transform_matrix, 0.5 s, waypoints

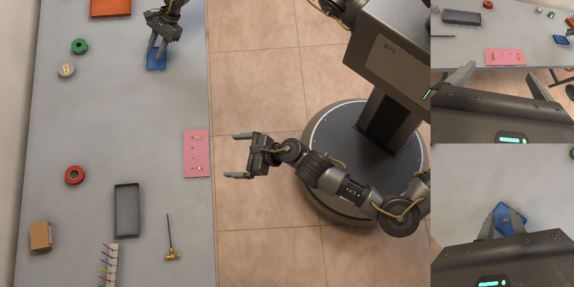R 436 -695 54, 67 1 -74, 0 -100 0, 33. L 549 -241 95, 43 -73 -53, -87 -50 0, 110. Camera 901 130 1521, -23 -29 -93, -68 73 -6
right matrix: 0.742 0.004 0.670 0.436 0.000 -1.000 0.006 -0.695 0.670 -0.004 -0.742 0.054; gripper: 0.033
left matrix: 0.264 -0.866 0.426 0.549 -0.461 -0.501 -0.733 -0.241 0.847 -0.003 -0.531 0.095; gripper: 0.110

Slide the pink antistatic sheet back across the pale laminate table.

right matrix: 0.737 0.112 0.666 0.471 0.081 -0.994 0.079 -0.622 0.671 -0.004 -0.741 0.074; gripper: 0.101
left matrix: 0.263 -0.866 0.426 0.549 -0.460 -0.501 -0.733 -0.241 0.848 -0.003 -0.530 0.095
